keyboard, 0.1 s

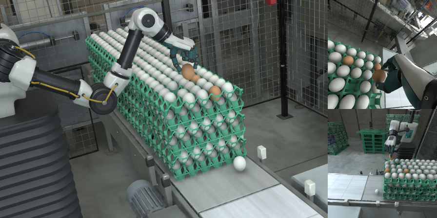R 16 502 1509, 5 99 9, 100 -6 6, 24, tips 15 20 124, 15 74 126, 6 44 67, -10 41 59, -22 40 54. Camera 1516, -5 39 92, 99 13 0

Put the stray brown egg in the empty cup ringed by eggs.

> a9 f9 w11 e1 j1 x15
